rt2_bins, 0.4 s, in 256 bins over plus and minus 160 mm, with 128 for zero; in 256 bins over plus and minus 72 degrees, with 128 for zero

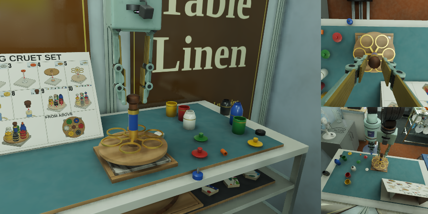R 771 211 203, 0 1 -100, 12 99 1, 43. Camera 174 451 381, 83 -45 -32, -47 -88 3

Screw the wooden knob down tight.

0 128 128 128 128 128 191 193
